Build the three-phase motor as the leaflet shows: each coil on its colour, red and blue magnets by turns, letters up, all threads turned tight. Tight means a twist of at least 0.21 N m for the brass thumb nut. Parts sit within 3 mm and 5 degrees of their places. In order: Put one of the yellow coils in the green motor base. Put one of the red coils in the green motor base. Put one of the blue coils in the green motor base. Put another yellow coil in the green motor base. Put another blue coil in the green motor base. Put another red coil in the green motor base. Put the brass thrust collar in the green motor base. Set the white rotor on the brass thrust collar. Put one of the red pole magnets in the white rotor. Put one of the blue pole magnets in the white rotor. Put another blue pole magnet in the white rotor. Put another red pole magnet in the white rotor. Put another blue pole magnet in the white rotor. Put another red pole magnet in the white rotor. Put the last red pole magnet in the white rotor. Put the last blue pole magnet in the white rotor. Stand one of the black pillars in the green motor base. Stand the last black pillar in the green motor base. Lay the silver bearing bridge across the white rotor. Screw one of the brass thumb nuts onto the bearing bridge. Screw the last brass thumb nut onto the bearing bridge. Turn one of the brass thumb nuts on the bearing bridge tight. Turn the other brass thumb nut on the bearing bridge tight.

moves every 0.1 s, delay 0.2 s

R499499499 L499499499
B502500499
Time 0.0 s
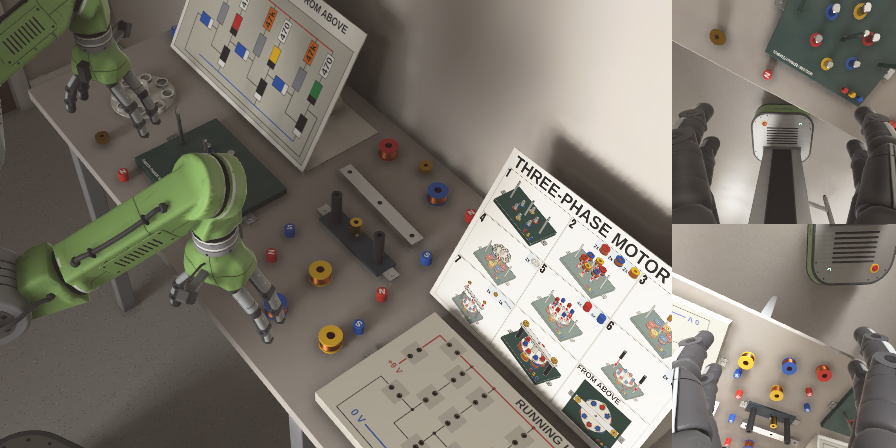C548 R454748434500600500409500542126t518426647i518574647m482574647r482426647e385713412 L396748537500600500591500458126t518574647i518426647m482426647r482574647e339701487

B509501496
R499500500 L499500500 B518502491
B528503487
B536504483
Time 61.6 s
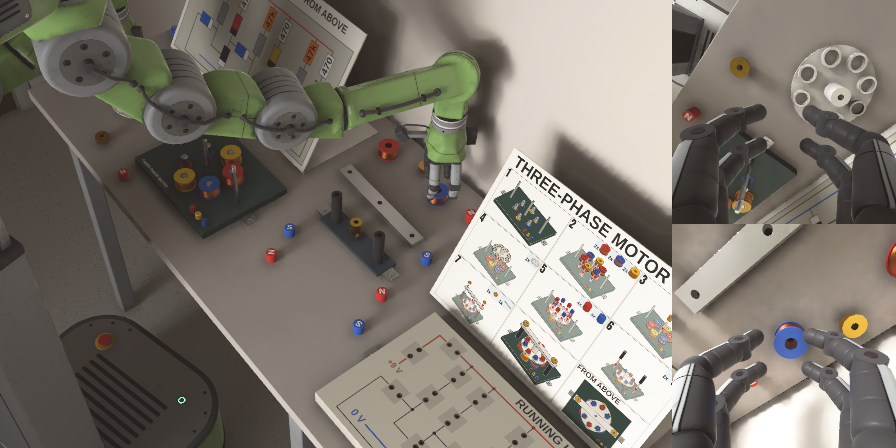C548 R541787533500600500499500600036t518474647i518526647m482525647r482474647e470716503 L391773587500600500519500598032t519524646i518476646m482475646r482525647e335736541

R499499505
R499503505
R498508503
R498511501
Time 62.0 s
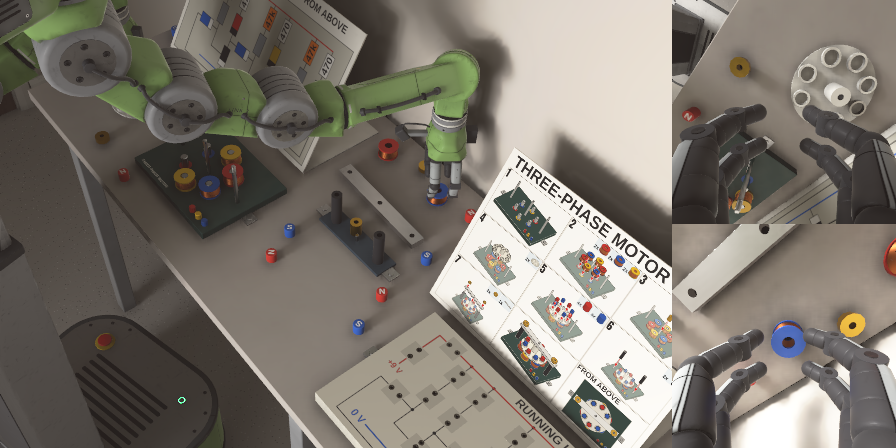C548 R541787534500600500498500600036t518474647i518526647m482525647r482474647e471715503 L391773587500600500519500598032t519524646i518476646m482475646r482525647e335736541

R499512501
R499510500
R499507500
R498503499500500499500
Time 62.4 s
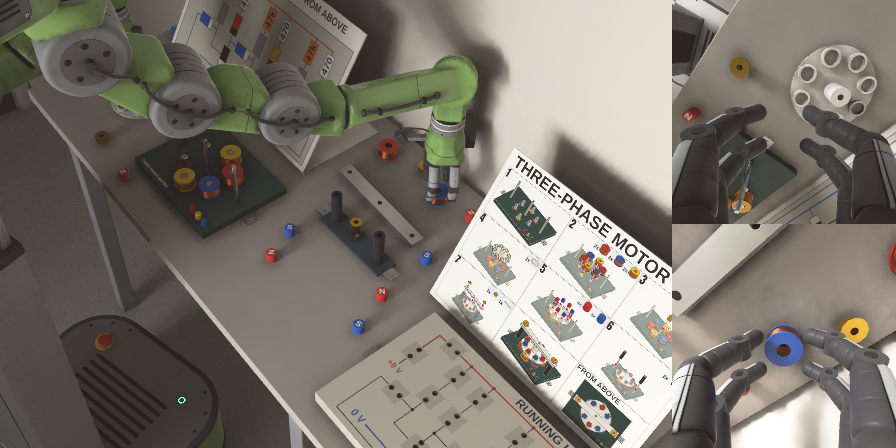C548 R541792535500600500499500600036t518474647i518526647m482525647r482474647e472714504 L391773587500600500519500598032t519524646i518476646m482475646r482525647e335736541

R498500499
hold
hold
Rt500504500i500497500m500497500r500504500
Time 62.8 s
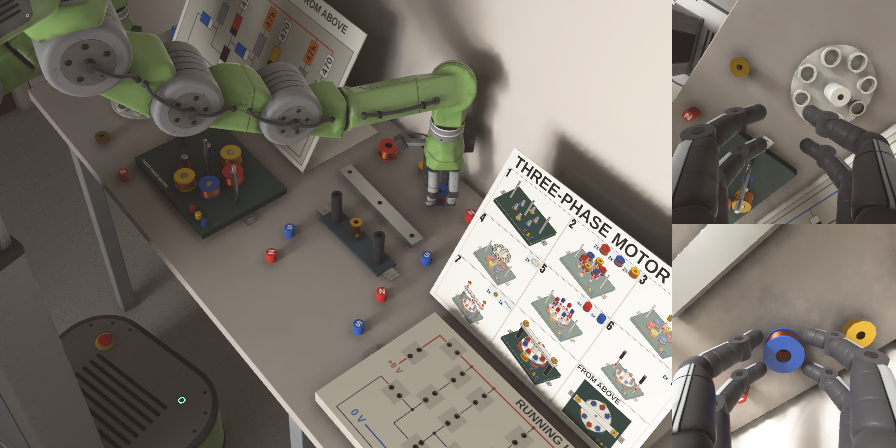C548 R541794535500600500499500600036t518474647i518526647m482525647r482474647e472715505 L391773587500600500519500598032t519524646i518476646m482475646r482525647e335736541

Rt500506500i500495500m500494500r500506500
Rt500506500
Rt500506500i500495500m500494500r500506500
Ri500495500m500495500
Rt500502499i500499499m500498499r500502499
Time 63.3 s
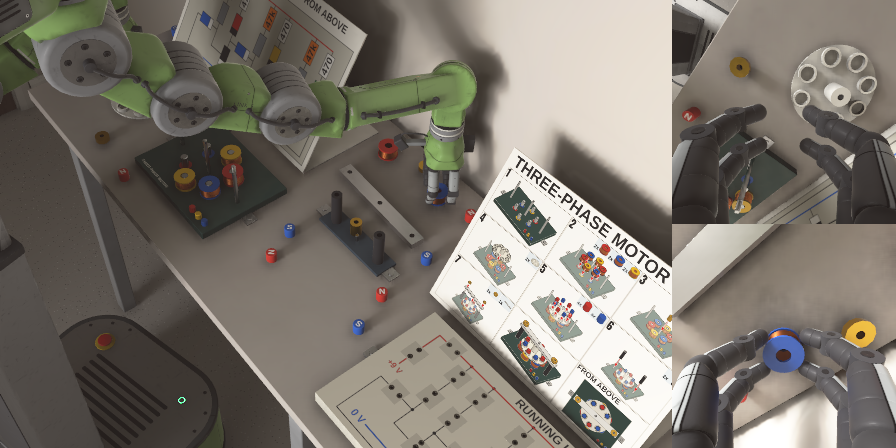C548 R541794535500600500498500600029t518478647i518523647m482522647r482478647e472715505 L391773587500600500519500598032t519524646i518476646m482475646r482525647e335736541

Rt500507497i500492497m500490496r500509496
Rt500512495i500484494m500483493r500517493
R499498500t500515494i500480492m500479491r500520491
R499494500t500512495i500483494m500482493r500517493
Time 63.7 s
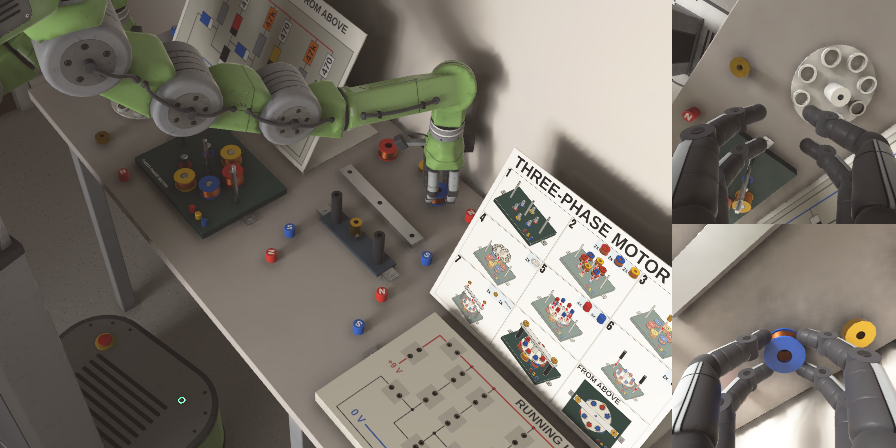C548 R541794535500600500498500600022t518482647i518519646m482518647r482482646e472715504 L391773587500600500519500598032t519524646i518476646m482475646r482525647e335736541

R497487500t500509496i500487495m500486494r500513495
R493473501500501500500m500486495
R486459502500502500500i500486495r500514495
R471450506500505500500t499511496i500484494m500483493r500517494
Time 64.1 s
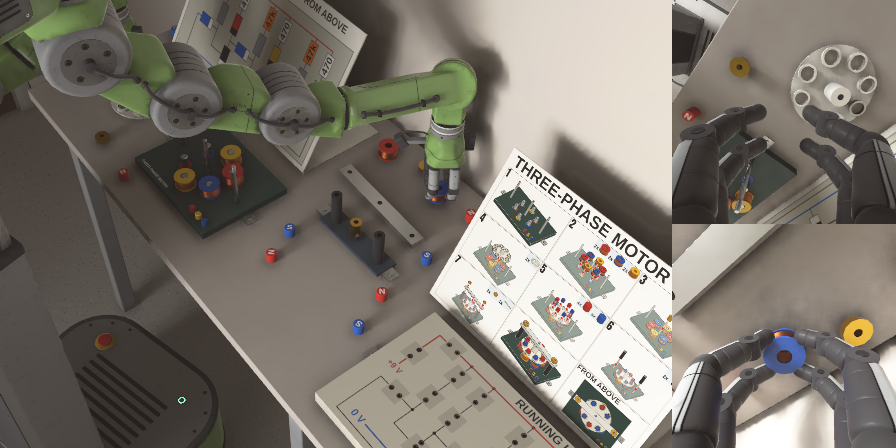C548 R541792535500600500498500600017t519484646i518518646m482516646r482484645e471715504 L391773587500600500519500598032t519524646i518476646m482475646r482525647e335736541

R455450509500507501500t499513495i500481492m500480491r500519492
R440459513500510501500i500480492m500479491r500520492
R429471516499512501500
R423485517499513502500i500481493m500480492
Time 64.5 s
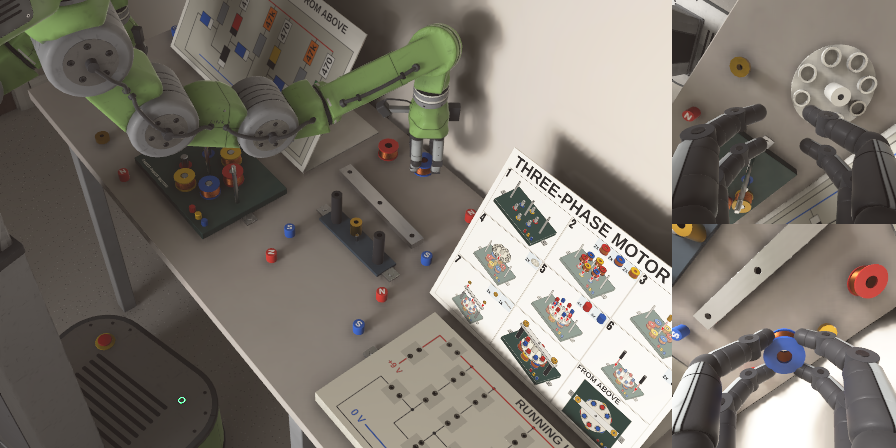C548 R531774537501600501505499600017t519485646i518517645m482516646r482484646e461720503 L391773587500600500519500598032t519524646i518476646m482475646r482525647e335736541

R422494518500514502500e452509492 Le501501501
R421499518500514502500t499512495i500483493m500482492r500518492
R420500517499514502500
R420501517499514502500t499511495i500484493m500483493r500517493
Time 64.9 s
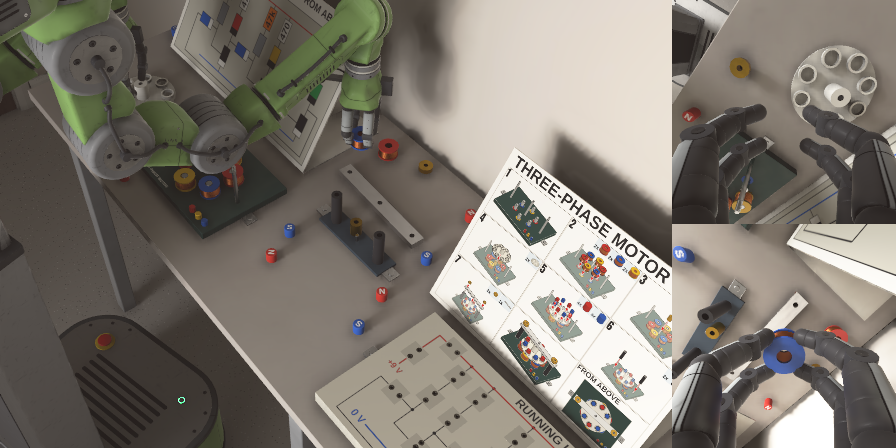C548 R501766544502600501523499597017t519484646i518517646m482516646r482484646e440727500 L391773587500600500519500598032t519524646i518476646m482475646r482525647e335737541

R421500517500514502500
R421500517500513501500
R422500516500513501500
R429500515500512502500t499512495i501483493m501482492r501518492
